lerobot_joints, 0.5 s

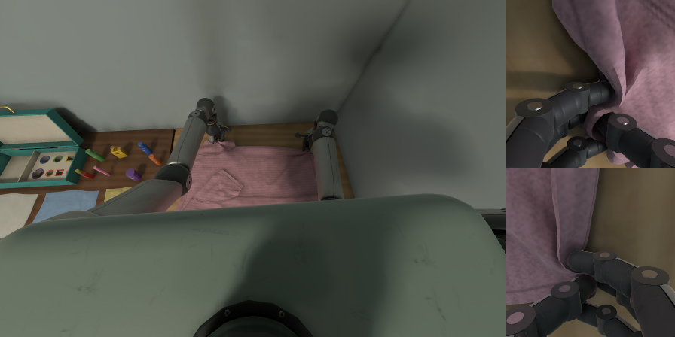R joints 12 2 7 84 16 -93 -23, 538 -318 40, 5 0 -100, 100 -1 5, 0, tips 0 -6 144, 23 -7 142, 0 11 149, -23 -8 141. L joints 34 -3 -7 49 -12 -81 -10, 643 148 19, 3 -2 -100, -87 49 -3, 0, tips 0 10 144, 23 7 143, 0 -7 147, -23 10 141. Torso joints 864. Base. Head -4 66. Camera 113 -5 787, 40 -3 -91, -7 -100 0
{"right_j1.pos": 11.9, "right_j2.pos": 1.8, "right_j3.pos": 7.2, "right_j4.pos": 84.2, "right_j5.pos": 16.3, "right_j6.pos": -93.2, "right_j7.pos": -22.9, "right_grip.pos": 0, "right_thumb_x.pos": 0.0, "right_thumb_y.pos": -5.6, "right_thumb_z.pos": 143.5, "right_index_x.pos": 23.0, "right_index_y.pos": -7.2, "right_index_z.pos": 141.7, "right_middle_x.pos": 0.0, "right_middle_y.pos": 11.4, "right_middle_z.pos": 149.1, "right_ring_x.pos": -23.0, "right_ring_y.pos": -8.5, "right_ring_z.pos": 140.7, "left_j1.pos": 34.0, "left_j2.pos": -3.2, "left_j3.pos": -6.6, "left_j4.pos": 48.7, "left_j5.pos": -12.1, "left_j6.pos": -80.8, "left_j7.pos": -10.1, "left_grip.pos": 0, "left_thumb_x.pos": 0.0, "left_thumb_y.pos": 10.4, "left_thumb_z.pos": 144.0, "left_index_x.pos": 23.0, "left_index_y.pos": 7.2, "left_index_z.pos": 143.3, "left_middle_x.pos": 0.0, "left_middle_y.pos": -7.2, "left_middle_z.pos": 147.1, "left_ring_x.pos": -23.0, "left_ring_y.pos": 10.1, "left_ring_z.pos": 141.3, "t1.pos": 864.3, "forward.pos": 0.0, "left.pos": 0.0, "turn_left.pos": 0.0, "pan.pos": -4.0, "tilt.pos": 66.0}

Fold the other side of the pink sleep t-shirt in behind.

{"right_j1.pos": 11.4, "right_j2.pos": 2.3, "right_j3.pos": 5.3, "right_j4.pos": 85.2, "right_j5.pos": 22.4, "right_j6.pos": -93.4, "right_j7.pos": -27.2, "right_grip.pos": 0, "right_thumb_x.pos": 0.0, "right_thumb_y.pos": 13.4, "right_thumb_z.pos": 132.0, "right_index_x.pos": 23.0, "right_index_y.pos": -9.7, "right_index_z.pos": 141.0, "right_middle_x.pos": 0.0, "right_middle_y.pos": -9.9, "right_middle_z.pos": 140.3, "right_ring_x.pos": -23.0, "right_ring_y.pos": -8.6, "right_ring_z.pos": 140.7, "left_j1.pos": 30.4, "left_j2.pos": -3.3, "left_j3.pos": -7.1, "left_j4.pos": 59.9, "left_j5.pos": -12.3, "left_j6.pos": -89.8, "left_j7.pos": -7.9, "left_grip.pos": 0, "left_thumb_x.pos": 0.0, "left_thumb_y.pos": -10.6, "left_thumb_z.pos": 132.6, "left_index_x.pos": 23.0, "left_index_y.pos": 12.8, "left_index_z.pos": 139.8, "left_middle_x.pos": 0.0, "left_middle_y.pos": 9.8, "left_middle_z.pos": 139.8, "left_ring_x.pos": -23.0, "left_ring_y.pos": 11.2, "left_ring_z.pos": 140.9, "t1.pos": 864.1, "forward.pos": 0.1, "left.pos": -0.1, "turn_left.pos": 0.0, "pan.pos": -4.2, "tilt.pos": 65.9}
